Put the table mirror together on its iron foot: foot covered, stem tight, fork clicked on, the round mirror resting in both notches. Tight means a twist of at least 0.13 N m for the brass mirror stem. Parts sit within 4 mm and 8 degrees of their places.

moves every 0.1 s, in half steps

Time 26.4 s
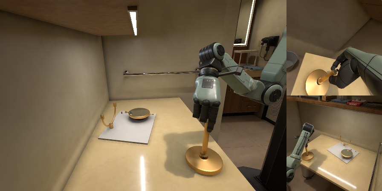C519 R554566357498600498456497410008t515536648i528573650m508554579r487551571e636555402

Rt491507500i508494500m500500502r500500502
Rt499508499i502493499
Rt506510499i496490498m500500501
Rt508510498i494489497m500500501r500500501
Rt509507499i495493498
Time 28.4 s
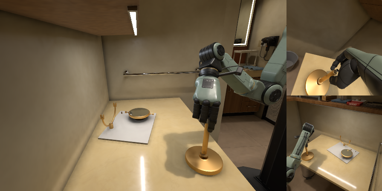C519 R554566357498600498456497410007t513536648i530572650m508553583r486551575e636555402

Rt495508500i505493500
Rt503509500i498491499
Rt508511499i494490497
Rt510507499
hold
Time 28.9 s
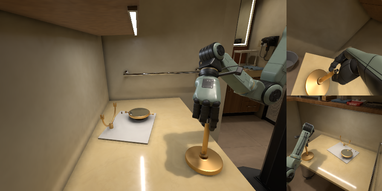C519 R554566357498600498456497410000t509544648i533564650m508553583r486551575e636555402

Rt509506499i496494498
Rt510507498i496494497
Rt511507498i495494497
Rt511508497i495493496
Rt511509497i495492497
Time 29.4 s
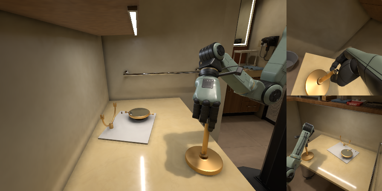C519 R554566357498600498456497410001t513540649i529568650m508553583r486551575e636555402

Rt510510497i495491497
Rt509511497
Rt505501499i498500499
Rt502498499i499502499
Rt501496499i499504499
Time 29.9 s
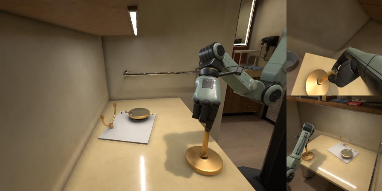C519 R554566357498600498456497410006t522538648i521572650m508553583r486551575e636555402

Rt498497500i501503500
Rt493499500i507501500
Rt487503500i512497500
Rt486507500i513493500
Rt492508500i508493500
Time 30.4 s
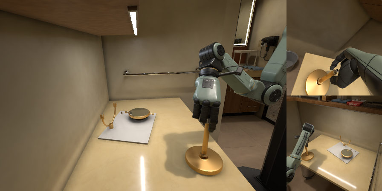C519 R554566357498600498456497410005t510538648i533571650m508553583r486551575e636555402

Rt500509500i501492499
Rt506510499i495490498
Rt509510498i494489497
Rt509507499i495494498
Rt509506499
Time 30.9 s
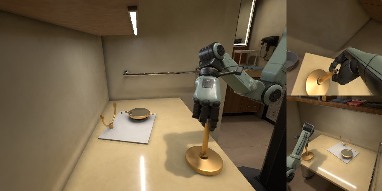C519 R554566357498600498456497410000t509543648i532564650m508553583r486551575e636555402

Rt510506498i496494497
Rt511507498i496494497
Rt511508498i495494497
Rt511509497i495493496
Rt511510497i495492497
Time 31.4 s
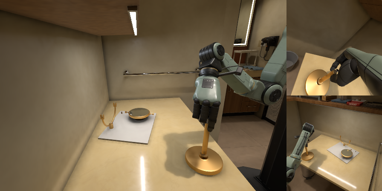C519 R554566357498600498456497410002t514540649i528568651m508553583r486551575e636555402

Rt510510497
hold
Rt503499499i498501499
Rt502496499i499503499
Rt500496499i499504499
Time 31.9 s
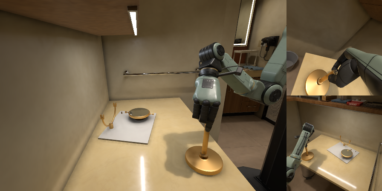C519 R554566357498600498456497410007t522537648i521572650m508553583r486551575e636555402

Rt495498500i504502500
Rt489501500i510499500
Rt486506500i513495500
Rt489508500i510493500
Rt496508500i503492500
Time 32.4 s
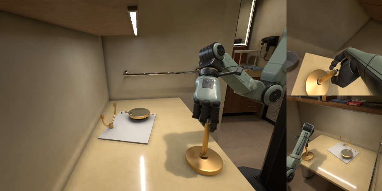C519 R554566357498600498456497410003t508540648i535570650m508553583r486551575e636555402

Rt504509499i497490498
Rt508510499i494489497
Rt510507499i496493498
hold
Rt510506499i497494498
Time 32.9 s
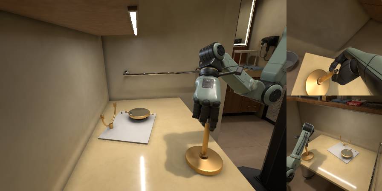C519 R554566357498600498456497410000t510543648i532565650m508553583r486551575e636555402

Rt510507498i495494497
Rt510507498i494494497
Rt511508497i494493496
Rt511509497i495492496
Rt510510497
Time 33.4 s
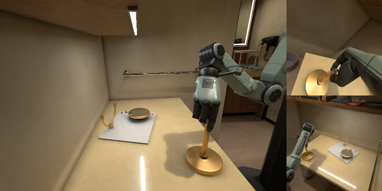C519 R554566357498600498456497410003t515539649i526569650m508553583r486551575e636555402

Rt509511497i498490497
Rt504500500i498500500
Rt503497500i499503500
Rt502496499i500504499
Rt498497499i503502499
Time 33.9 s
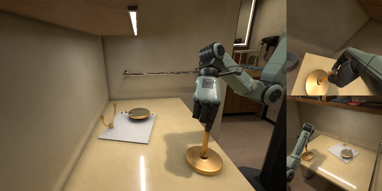C519 R554566357498600498456497410008t522536649i521573650m508553583r486551575e636555402

Rt491500500i508500500
Rt486504500i512496500
Rt487507500i512494500
Rt493508500i506493500
Rt501509500i499492499
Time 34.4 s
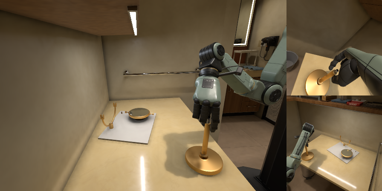C519 R554566357498600498456497410001t507541648i536568650m508553583r486551575e636555402

Rt507510499i495489498
Rt509510498i495490497
Rt509506499i496494498
hold
Rt510506498i495494497
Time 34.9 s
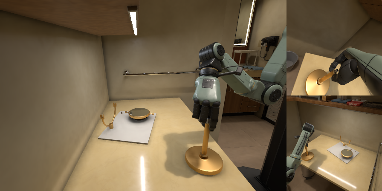C519 R554566357498600498456497410000t510543649i532565650m508553583r486551575e636555402

Rt511507498i495494497
Rt511508497i494494496
Rt511509497i495493496
Rt511510497i496491497
Rt510511497i498490497
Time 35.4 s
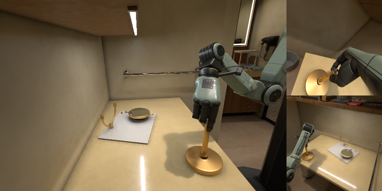C519 R554566357498600498456497410004t517539649i524570650m508553583r486551575e636555402

hold
Rt503499499i498501499
Rt502496499i499504499
Rt500496499
Rt494498500i506502500
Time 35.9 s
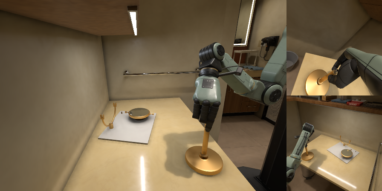C519 R554566357498600498456497410008t523536648i521573650m508553583r486551575e636555402

Rt488502500i511498500
Rt485506500i513494500
Rt490508500i509493500
Rt498508500i502492500
Rt505510499i496490498
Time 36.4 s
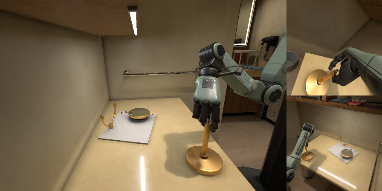C519 R554566357498600498456497410000t507542648i536567650m508553583r486551575e636555402

Rt509510499i494489497
Rt509507499i495494498
Rt509506499
Rt510506498i496494497
Rt510507498i496494497
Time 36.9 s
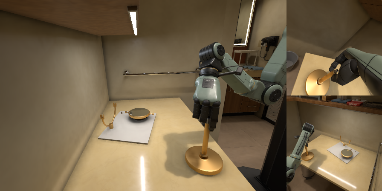C519 R554566357498600498456497410000t511542649i531565650m508553583r486551575e636555402

Rt511508498i495494497
Rt511509497i495493496
Rt511510497i495492497
Ri496490497
Rt508511497
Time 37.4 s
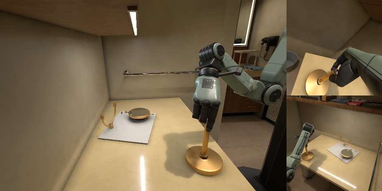C519 R554566357498600498456497410004t519539649i523570651m508553583r486551575e636555402

Rt503500499i498500499
Rt502497499i499503499
Rt501496499i500504499
Rt496497500i503502500
Rt490500500i509499500
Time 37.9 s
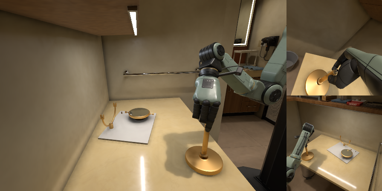C519 R554566357498600498456497410009t522535648i522574650m508553583r486551575e636555402

Rt486505500i513495500
Rt488507500i512493500
Rt495508500i505493500
Rt503509499i498491498
Rt508511499i494490497
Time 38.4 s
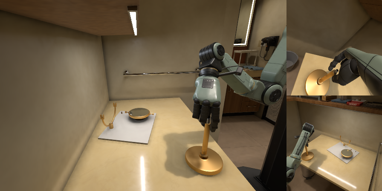C519 R554566357498600498456497410000t508543648i535565650m508553583r486551575e636555402

Rt509507500
Rt509507499i496494498
Ri496494498
Rt510507498i496494497
Rt510507498i495494497
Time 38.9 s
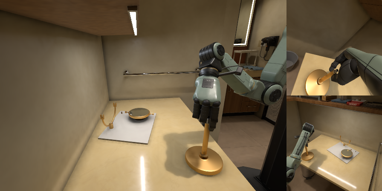C519 R554566357498600498456497410000t511542649i531566650m508553583r486551575e636555402

Rt511508497i494493496
Rt511509497i494492497
Rt511510497
Ri498490497
Rt504501499i498500499
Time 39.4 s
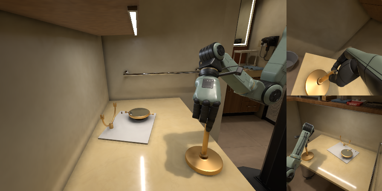C519 R554566357498600498456497410004t520539649i522570651m508553583r486551575e636555402

Rt503498499i499502499
Rt502496499i500504499
Rt499497500i502503500
Rt492499500i507501500
Rt486503500i511497500
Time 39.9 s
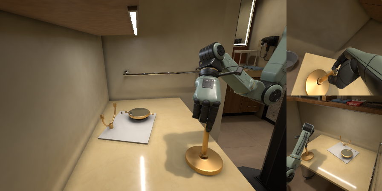C519 R554566357498600498456497410010t522535648i523574650m508553583r486551575e636555402

Rt486507500i512493500
Rt492508500i508493500
Rt500509500i501492499
Rt506510499i495490498
Rt509510498i494490497
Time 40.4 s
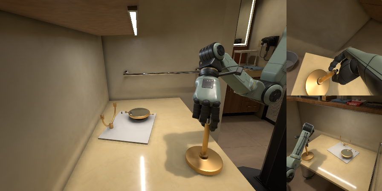C519 R554566357498600498456497410000t508544649i534564650m508553583r486551575e636555402

Rt509507499i496494498
Rt509506499i496494498
Rt510506498i496494497
Rt510507498i495494497
Rt511508497i495494496
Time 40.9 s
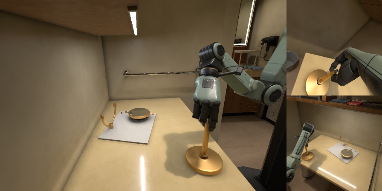C519 R554566357498600498456497410000t511541648i530566650m508553583r486551575e636555402

Rt512509497i495493497
Rt511510497i495492497
Rt510511497
hold
Rt503499499i499501499
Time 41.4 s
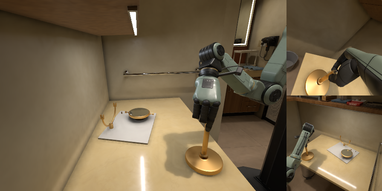C519 R554566357498600498456497410004t521539649i522570651m508553583r486551575e636555402

Rt502496499i499504499
Rt500496499
Rt495498500i505502500
Rt488501500i510498500
Rt485506500i513495500
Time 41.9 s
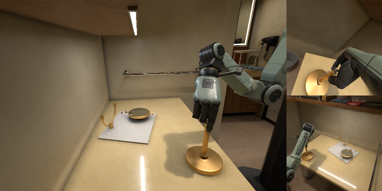C519 R554566357498600498456497410009t517535648i526574650m508553583r486551575e636555402

Rt489508500i510493500
Rt497508500i504493500
Rt504509499i497491498
Rt508510499i494489497
Rt509507499i495493498
